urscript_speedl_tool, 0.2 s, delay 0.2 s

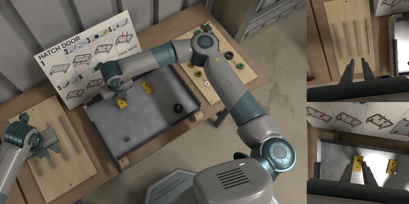R -144 1101 447, 0 100 0, 84 0 54, 31. L -385 1033 206, 0 100 0, 84 0 54, 26. Base. Camera 1169, 0 93 37, 100 0 0

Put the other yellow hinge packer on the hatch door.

speedl(in_tool([0.001, 0.000, 0.016, 0.00, 0.00, 0.00]), a=5) # right
rq_move(254) # right
speedl(in_tool([0.000, 0.000, 0.000, 0.00, 0.00, 0.00]), a=5) # left
rq_move(204) # left
set_base([0.000, 0.000, 0.00])
